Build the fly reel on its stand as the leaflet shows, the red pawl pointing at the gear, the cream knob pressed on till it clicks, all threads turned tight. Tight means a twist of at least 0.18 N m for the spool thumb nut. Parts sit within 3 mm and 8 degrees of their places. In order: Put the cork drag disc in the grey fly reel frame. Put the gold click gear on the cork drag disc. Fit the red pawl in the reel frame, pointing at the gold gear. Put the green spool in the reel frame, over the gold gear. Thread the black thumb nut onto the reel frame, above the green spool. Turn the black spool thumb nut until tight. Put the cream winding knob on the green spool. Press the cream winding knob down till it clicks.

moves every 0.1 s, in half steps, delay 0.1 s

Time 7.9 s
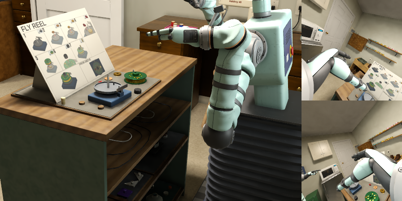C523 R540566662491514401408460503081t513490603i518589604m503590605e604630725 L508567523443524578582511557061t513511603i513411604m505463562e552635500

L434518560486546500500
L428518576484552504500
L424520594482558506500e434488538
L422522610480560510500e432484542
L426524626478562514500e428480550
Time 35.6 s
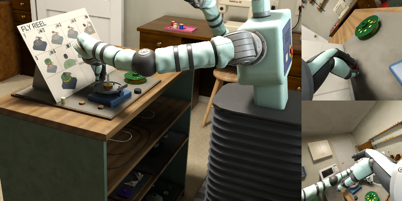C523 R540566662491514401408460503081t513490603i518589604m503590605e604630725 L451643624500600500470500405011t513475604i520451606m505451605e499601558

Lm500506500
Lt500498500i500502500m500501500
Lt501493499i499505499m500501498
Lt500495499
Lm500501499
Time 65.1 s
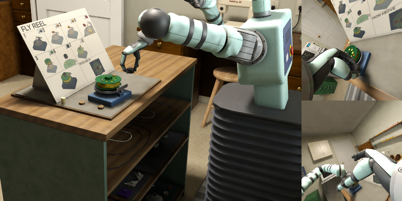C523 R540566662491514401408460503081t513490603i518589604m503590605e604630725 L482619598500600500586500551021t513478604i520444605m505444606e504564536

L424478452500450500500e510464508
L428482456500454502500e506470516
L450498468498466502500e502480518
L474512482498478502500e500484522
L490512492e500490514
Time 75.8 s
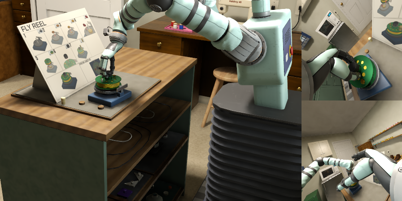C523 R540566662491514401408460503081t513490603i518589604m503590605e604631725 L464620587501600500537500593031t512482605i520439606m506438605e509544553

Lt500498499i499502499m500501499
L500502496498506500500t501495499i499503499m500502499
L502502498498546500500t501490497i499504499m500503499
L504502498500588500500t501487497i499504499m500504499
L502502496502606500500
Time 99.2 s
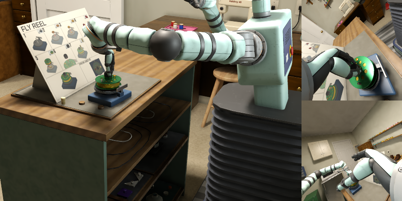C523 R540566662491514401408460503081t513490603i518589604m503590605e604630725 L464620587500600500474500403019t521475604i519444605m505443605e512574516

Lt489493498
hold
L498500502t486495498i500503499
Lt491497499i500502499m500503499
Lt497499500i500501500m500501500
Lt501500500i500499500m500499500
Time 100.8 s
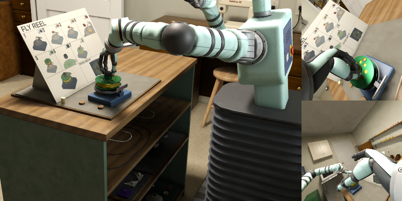C523 R540566662491514401408460503081t513490603i518589604m503590605e604630725 L464619587500600500569500427028t516480604i520440605m505440605e520567509

L502502498500492500500t498500500i500505500m500504500
Lt500491498i500503499m500503499
L502502498500498500500t502473490i499511496m500510495
L502502498500504500500t504460480i498518493m499517492
L502500500500534500500i497518493m499517492
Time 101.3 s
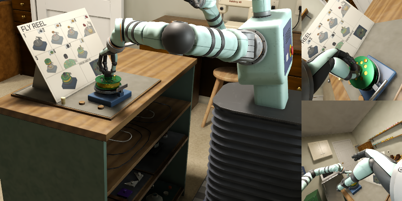C523 R540566662491514401408460503081t513490603i518589604m503590605e604630725 L464620587500600500573500432021t514477604i520445605m505443604e520567509

L500500500500568500500i497518493m500518492
L498500500500584500500t503466483i497517494m501517493
L500500500500586500500t499469485i498516494m501515494
L502498502500588500500t495472488i497514495m500512495e466520536
L504498502500582500500t492477491i498512496m501510496
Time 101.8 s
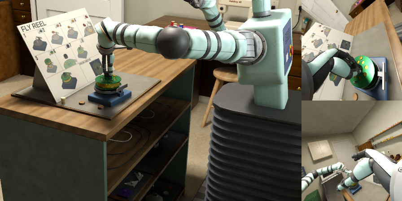C523 R540566662491514401408461503081t513490603i518589604m503590605e604630725 L463620586500600500517500401018t521475604i521444605m504445604e517570511

L504498502502552500500t490480493i498511497m501508497
Lt488482494m501507498
Lt486483494i499510497
Lt485484495m501506498
Lt493489497i500507498m501504498
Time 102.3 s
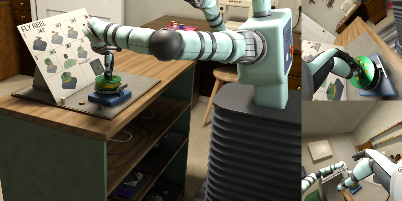C523 R540566662491514401408460503081t513490603i518589604m503590605e604630725 L463619587500600501486501401019t521476604i519444605m504445605e512573516

Lt497495499i500502499m500502499
Lt503499499i500499500m500499500
Lt501500499i499499500
Lt500501499i499498500m500498500
Lt500501500i500498500m500497500
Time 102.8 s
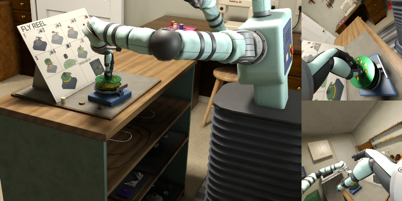C523 R540566662491514401408460503081t513490603i518589604m503590605e604630725 L463619587500600500486501401023t522478604i519442605m504444605e512573516

Lt498506500i500495500m500494500
Lt494507500m501494500
Lt493505500m501496500
Lt494502500i501499500
hold
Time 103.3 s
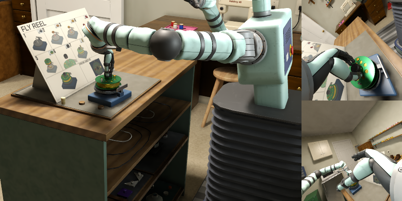C523 R540566662491514401408460503081t513490603i518589604m503590605e604630725 L463619587500600500486501401035t516485604i519437605m505437605e512573516

Lt498500500
L504498500t498497500i500502500m501502500
L504482500498496502500t499495500i500504500m501504500
L502468498498488502500i500504500
L494474496500468500500t500497500i500504500m500504500
L484490494500448500500t500496500m500502500
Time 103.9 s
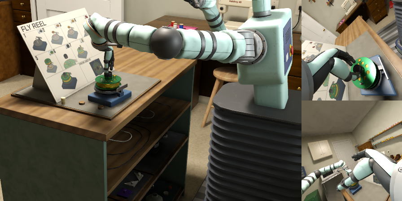C523 R540566662491514401408460503081t513490603i518589604m503590605e604630725 L463616587500600500490500401029t513481604i520440605m506440605e513572515

L476504490500438500500t501482495i499508498m499508497
L470514488502436500500t500501500i499500500m499500500
L468518486502436502500t500491498i499505499m500506499
L468518488500436502500t499508502i501497501m500497502e504488500
L468518488500436500500i501497501e498486508
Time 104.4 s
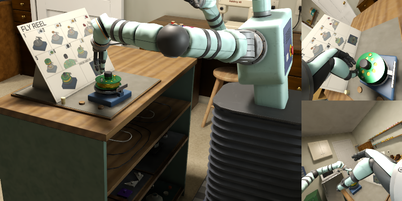C523 R540566662491514401408460503081t513490603i518589604m503590605e604630725 L456617584500600500544500410016t513473603i519445604m505445604e517569511

L468518488500436500500m500496501
L468518488498436502500t500503501
L468518488500436502500
L468518486500436500500
L468520486498436500500
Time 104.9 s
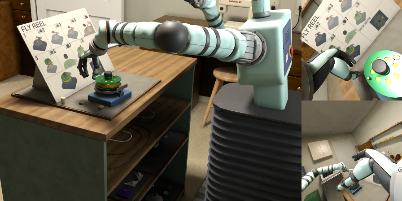C523 R540566662491514401408460503081t513490603i518589604m503590605e604630725 L446621580500600500587500452024t513479604i520442605m505442605e516567514

L468520488498436502500
L468520488498434502500
L466518486498434500500
L468518486500436500500
L468518488500436500500e468504562
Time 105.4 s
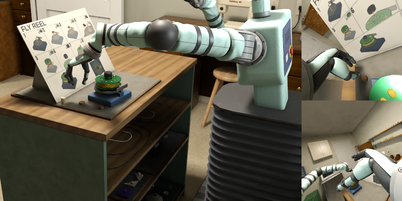C523 R540566662491514401408460503081t513490603i518589604m503590605e604630725 L437626577500600500599500511024t513479605i520442605m505442605e509569523

L468520488498436500500e470500570
L468520488498436500500e472506574
L470520488498436500500e472518578
L476520490498440500500
L484522492498448500500
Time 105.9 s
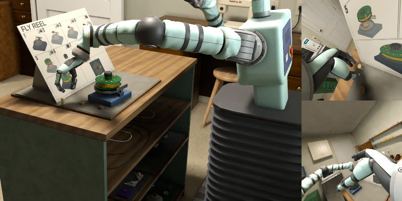C523 R540566662491514401408460503081t513490603i518589604m503590605e604630725 L427631573500600501576500565024t513479605i520442605m505442605e501571540

L494514496498468500500
hold
hold
L504500498
hold
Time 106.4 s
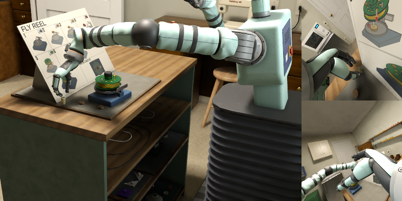C523 R540566662491514401408460503081t513490603i518589604m503590605e604630725 L425634572500600500557500582024t513479605i520442605m505442605e499574549

hold
L500504498
hold
hold
hold
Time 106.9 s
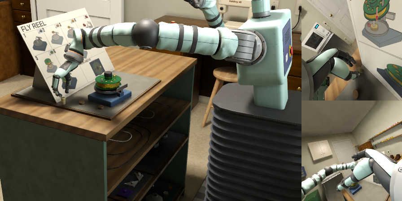C523 R540566662491514401408460503081t513490603i518589604m503590605e604630725 L424634572500600500557500582024t513479605i520442605m505442605e499575550

L504514498
L504526498
L502528500
L502522500
hold
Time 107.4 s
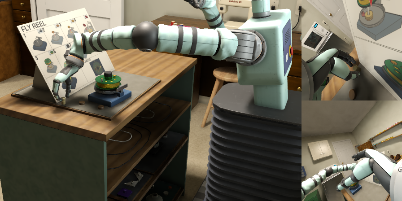C523 R540566662491514401408460503081t513490603i518589604m503590605e604630725 L424639572500600500557500582024t513479605i520442605m505442605e499577550

hold
Lt500496500i500503500m500503500
Lt500494500i500505500m500505500
L502502498i500505500
Lt500495500i500506500m500505500
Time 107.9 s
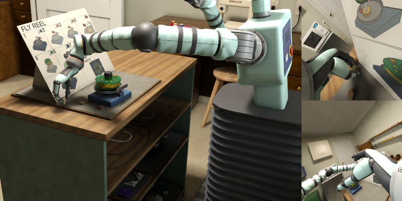C523 R540566662491514401408460503081t513490603i518589604m503590605e604630725 L424640572500600500557500582017t513475605i520446605m505446605e498577550

Lt500495500i500506500m500505500
Lt500499500i500506500m500505500
L504500500t500497499i499502499m500501499
Lt501493498i499503499m500501499
Lt501487496i499504498m500503498
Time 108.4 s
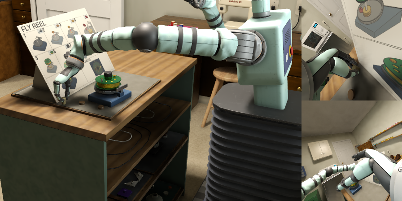C523 R540566662491514401408460503081t513490603i518589604m503590605e604630725 L424640572500600500557500582011t512474605i520450606m505450605e498577550

Lt501487496i499505498m500504498
Li499507498m500505498
hold
hold
hold
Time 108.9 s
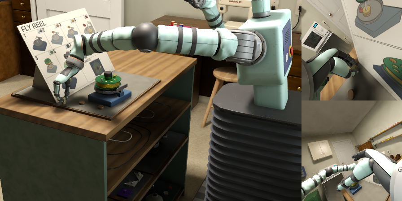C523 R540566662491514401408460503081t513490603i518589604m503590605e604630725 L424640572500600500557500582009t512471604i521450606m506449605e498577550

hold
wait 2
L504490500
L504480500500504500500
L512472500500522500500
L524468502500540500500
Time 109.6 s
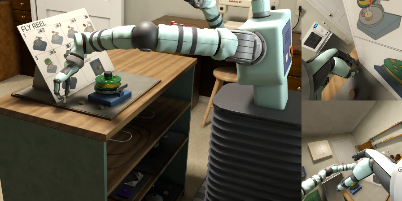C523 R540566662491514401408460503081t513490603i518589604m503590605e604630725 L425638572500600500558500581009t512471604i521450606m506449605e499576549

L540466504500554500500
L550464508502562500500
L556464510502566500500t503489497
L556466510500566500500
L556466510500566498500e540476438
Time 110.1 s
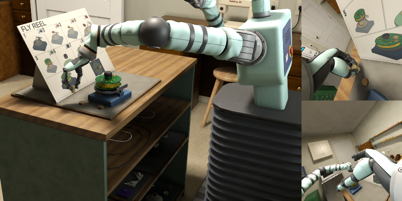C523 R540566662491514401408460503081t513490603i518589604m503590605e604630725 L435628574499600500590500543009t512472604i521450606m506449605e506568529

L556466510500564498500
L556466510500564498500
L556468510500566498500
L556466510502566498500
L552468508502564500500
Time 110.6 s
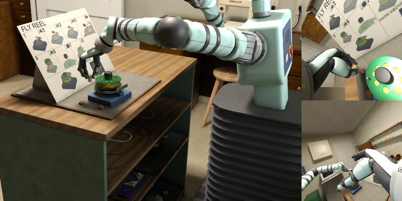C523 R540566662491514401408460503081t513490603i518589604m503590605e604631725 L450618577500600499598500482009t513472605i521450606m506450605e517564513

L540486506500552500500
L526504506500538498500
L512508504502522498500
hold
hold
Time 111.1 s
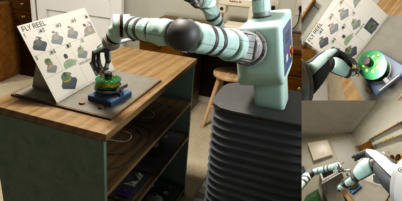C523 R540566662491514401408460503081t513490603i518589604m503590605e604630725 L459615579500600500582500443009t513472605i521450606m506450605e523564507

hold
L502506498502500498500
L502510498504500496500
L502512500
L502512500
